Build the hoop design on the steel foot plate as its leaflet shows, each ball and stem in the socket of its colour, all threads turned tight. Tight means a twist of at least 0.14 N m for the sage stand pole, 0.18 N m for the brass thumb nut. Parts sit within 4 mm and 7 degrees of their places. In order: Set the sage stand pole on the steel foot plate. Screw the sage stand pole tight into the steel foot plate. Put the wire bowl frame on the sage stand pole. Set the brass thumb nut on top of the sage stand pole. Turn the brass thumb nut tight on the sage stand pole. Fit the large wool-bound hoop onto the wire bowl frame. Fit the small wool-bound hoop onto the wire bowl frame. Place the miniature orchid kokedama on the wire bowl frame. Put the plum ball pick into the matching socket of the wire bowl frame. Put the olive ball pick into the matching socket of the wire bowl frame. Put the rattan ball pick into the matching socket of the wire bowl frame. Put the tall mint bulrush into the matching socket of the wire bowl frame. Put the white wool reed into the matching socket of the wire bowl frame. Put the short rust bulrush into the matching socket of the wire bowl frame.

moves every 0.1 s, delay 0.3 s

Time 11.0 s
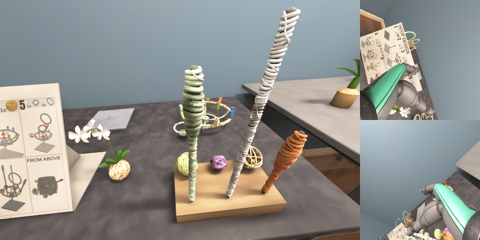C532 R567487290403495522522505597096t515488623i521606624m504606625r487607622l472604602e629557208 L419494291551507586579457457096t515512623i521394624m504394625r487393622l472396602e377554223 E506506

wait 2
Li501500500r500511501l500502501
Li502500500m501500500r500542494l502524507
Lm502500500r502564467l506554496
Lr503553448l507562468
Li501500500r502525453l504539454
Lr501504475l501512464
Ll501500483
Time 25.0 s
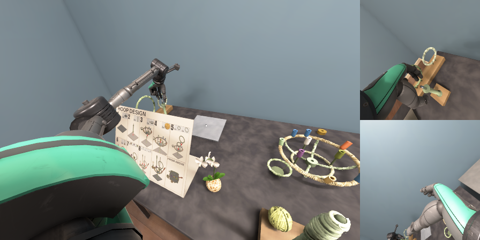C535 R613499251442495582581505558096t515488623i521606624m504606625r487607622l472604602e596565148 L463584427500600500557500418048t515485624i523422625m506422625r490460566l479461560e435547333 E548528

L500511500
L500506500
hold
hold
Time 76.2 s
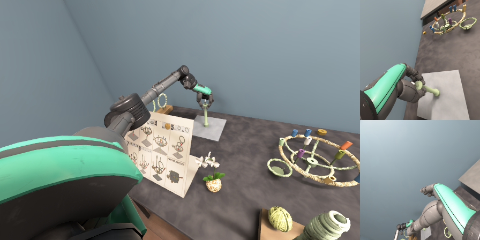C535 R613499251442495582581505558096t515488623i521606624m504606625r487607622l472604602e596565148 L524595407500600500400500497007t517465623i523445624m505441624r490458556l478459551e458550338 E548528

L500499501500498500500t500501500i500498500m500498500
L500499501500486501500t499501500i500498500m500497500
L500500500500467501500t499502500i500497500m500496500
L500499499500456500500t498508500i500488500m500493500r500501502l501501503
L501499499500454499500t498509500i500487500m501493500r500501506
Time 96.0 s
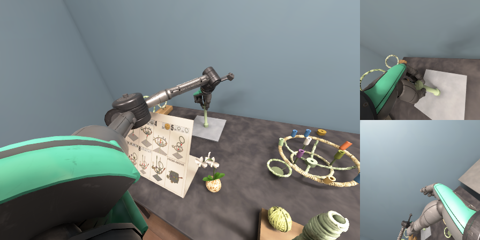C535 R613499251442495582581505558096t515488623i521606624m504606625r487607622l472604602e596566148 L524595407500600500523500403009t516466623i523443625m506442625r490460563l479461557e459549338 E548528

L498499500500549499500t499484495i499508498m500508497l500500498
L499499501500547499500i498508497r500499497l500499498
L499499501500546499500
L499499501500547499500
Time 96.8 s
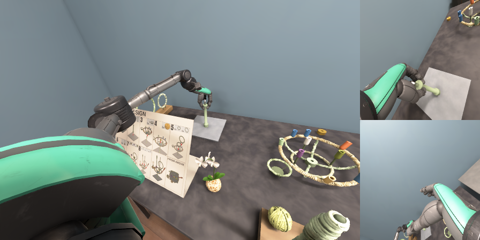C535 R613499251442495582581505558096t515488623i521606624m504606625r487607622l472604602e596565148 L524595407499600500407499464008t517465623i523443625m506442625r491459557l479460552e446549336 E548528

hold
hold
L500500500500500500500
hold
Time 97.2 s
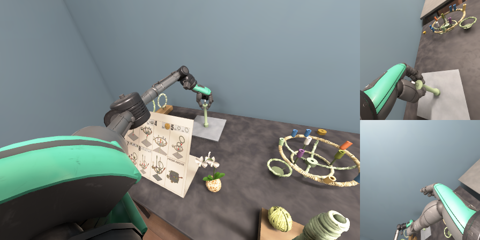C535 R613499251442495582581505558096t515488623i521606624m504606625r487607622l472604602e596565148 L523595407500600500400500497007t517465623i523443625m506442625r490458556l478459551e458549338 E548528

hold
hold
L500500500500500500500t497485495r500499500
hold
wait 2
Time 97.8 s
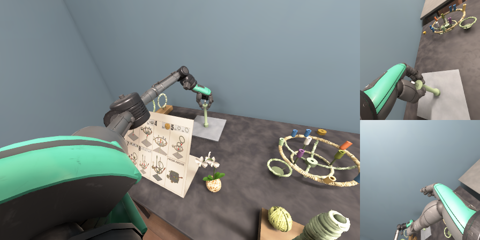C535 R613499251442495582581505558096t515488623i521606624m504606625r487607622l472604602e596565148 L523595407500600500400500497007t516465623i523443625m506442625r490458556l478458551e458549338 E548528

L500499501t499489496i499505498m500506497
L500499501499499501500t500497499i500502499m500502499
L500499501499498501500t500501500i500499500m500499500
L500499501500495500500t500501500i500499500m500499500
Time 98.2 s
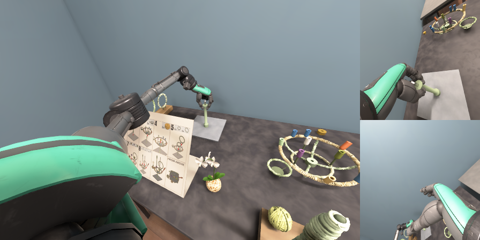C535 R613499251442495582581505558096t515488623i521606624m504606625r487607622l472604602e596565148 L524595407501600501400501497008t515465623i523443625m506442625r490457556l478458551e457549338 E548528

L499499501500479500500t499502500i500498500m500498500
L499499501500461500500t499502500i500498500m500497500
L500499500500454500500t499506500i500493500m500493500r500501502l500501501
L501499499500454500500t500507500i500491500m500492500r500503503l500502504
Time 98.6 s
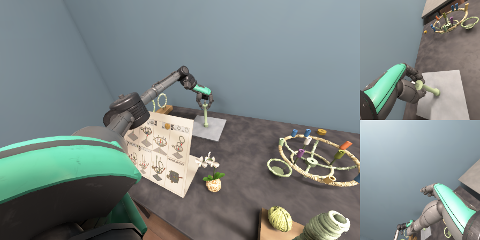C535 R613499251442495582581505558096t515488623i521606624m504606625r487607622l472604602e596565148 L524595407500600500400500493011t516467624i524441625m506440625r490457556l478458551e457549338 E548528

L501499499500454500500i500490500r500502506l500501503
L501500499500452499500i500496500r500501504l501501506
L501500500500451500500t500502500r500500503l501500503
L501500500500447500500t500501501r500500502l500500503
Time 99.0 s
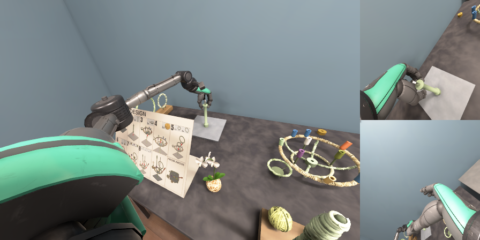C535 R613499251442495582581505558096t515488623i521606624m504606625r487607622l472604602e596565148 L524595408499600500422499437022t515472624i524435625m506434625r490458558l478459552e444547336 E548528

L501499501500443500500r500500502l500500502
L501499501500441501500m501500500r500500502
L501500500499441501500r500500502e559501503
L500500499499457501500r500500502l500500501
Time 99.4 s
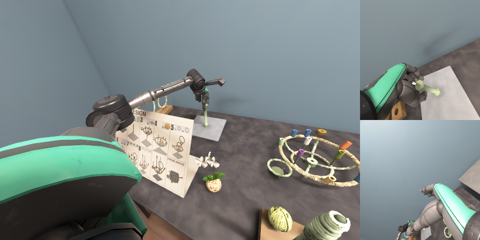C535 R613499251442495582581505558096t515488623i521606624m504606625r487607622l472604602e596565148 L524595407501600500483500401030t515475624i524430625m506431625r490460562l479460557e447548337 E548528

L500499498500481501500r500500502
L499500498499495501500
L499500499l501501501
hold
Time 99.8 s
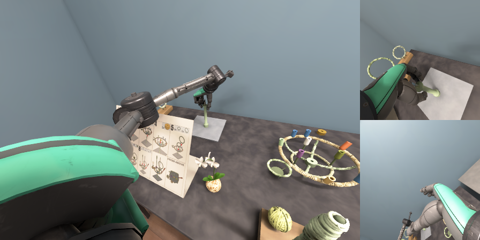C535 R613499251442495582581505558096t515488623i521606624m504606625r487607622l472604602e596566148 L524595408501600501557500418030t515475625i524431625m507431625r490460565l478460559e467549338 E548528

Lt500499500
L500500500500501501500t500493500i500505501m500506501
Lt500489500i500510501m500511501
L500499500500501500500t500495500i500511500m500510500
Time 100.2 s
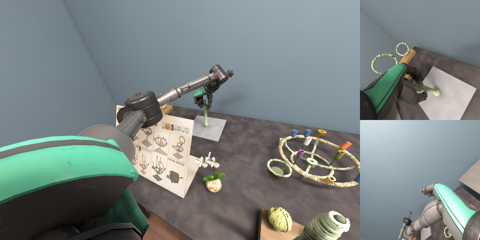C535 R613499251442495582581505558096t515488623i521606624m504606625r487607622l472604602e596566148 L524595408501600500560500420030t515475625i524431625m507431625r490460566l479461560e469549338 E548528

L500499500500502500500t500498500i500507500
L499500500500502500500t500496499i500502499m500501499
Lt501488496i499503498m499504497r500500498l500500498
L499500500500501499500t502482494i499506497m499507496r500500497
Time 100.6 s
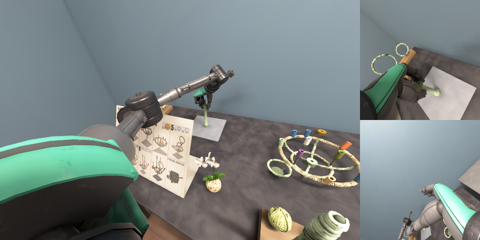C535 R613499251442495582581505558096t515488623i521606624m504606625r487607622l472604602e596566148 L524595408500600500559500419014t515469625i524439626m507440626r490460566l479461560e469549338 E548528

L499499501500503500500t501482494l501500497
L499499501500517500500t501482494i499506498m500507497r500500497
L499499501500536499500r500500497l501499497
L499499501500551499500e451495498
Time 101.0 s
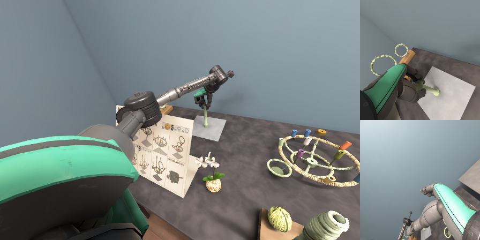C535 R613499251442495582581505558096t515488623i521606624m504606625r487607622l472604602e596566148 L524595408500600500557500418009t515466624i523442624m506442624r490460565l479461558e468549338 E548528

L499499501500557499500r500500497l500500498
L499499501500557499500r500500497l500500498
L499499501500553499500l500500498
L499499501500550499500r500499497l500499498
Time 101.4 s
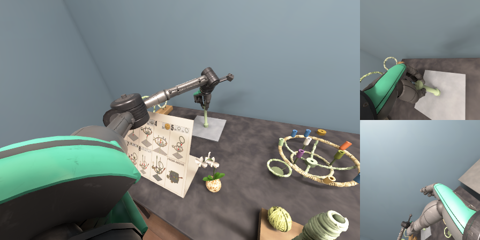C535 R613499251442495582581505558096t515488623i521606624m504606625r487607622l472604602e596566148 L524595408500600500515500401008t516466624i523443624m506442624r490460561l479460555e455549338 E548528

L500499501500548499500
L500499501500547498500
L500499501500547498500t499483494r499499499l500499499
L500499501500547499500
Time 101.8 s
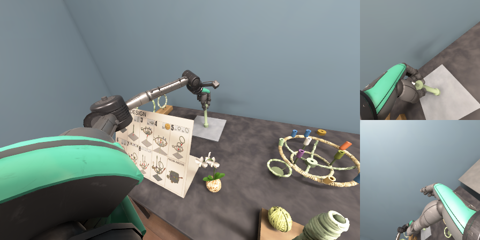C535 R613499251442495582581505558096t515488623i521606624m504606625r487607622l472604602e596566148 L524596407499600499441499419008t516466624i524443624m506442624r491460558l479460553e444548336 E548528

L500499500500542499500
L501499500500525499500r500499499l500499499
L501499500500509500500
hold
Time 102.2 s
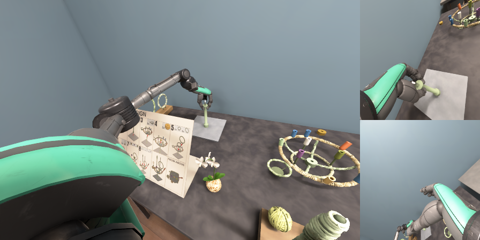C535 R613499251442495582581505558096t515488623i521606624m504606625r487607622l472604602e596566148 L524595408500600500403500475008t517465624i524443624m506442624r490459557l479459552e451550337 E548528

hold
Lt499490497i499504499m500505498
L501498500499499500500t500498500i500501500m500501500
L501498500499498500500t500501500i500499500m500499500
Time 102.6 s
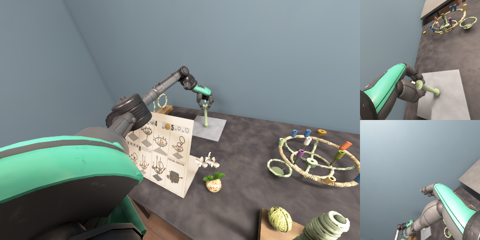C535 R613499251442495582581505558096t515488623i521606624m504606625r487607622l472604602e596566148 L524595408500600500400500497008t516465624i524443624m506442624r490458556l478458551e459550338 E548528

L501499500500498500500t500501500i500499500m500498500
L500499500500496500500t500501500i500498500m500497500e493497500
L500499500500494500500t500501499i500497500m500497500
L500499500500495500500t499506499i500492500m500492500r500501502l500501501
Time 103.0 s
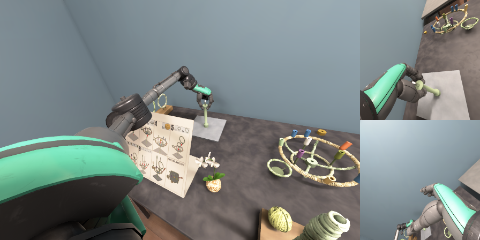C535 R613499251442495582581505558096t515488623i521606624m504606625r487607622l472604602e596566148 L524595407500600499400500495011t517468625i524442625m506441625r490458556l478458551e459550338 E548528

Lt499508499i500492500m500492500r500502506l501503503
Lt498507500i500493500r500500505l500501504
Lt499503501i500496501r500501503l500501503
Lr500500502l500501506
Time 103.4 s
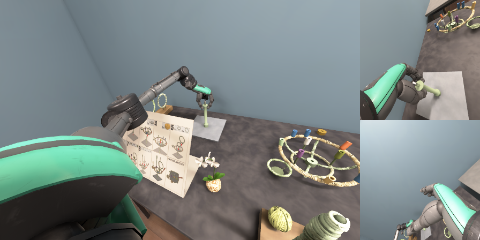C535 R613499251442495582581505558096t515488623i521606624m504606625r487607622l472604602e596565148 L524595408500600500401500488020t516471624i524437625m506435625r490458557l478458551e456549338 E548528

Lr500500502
Lr500500502
Lm500500501r500500502
Lr500500502
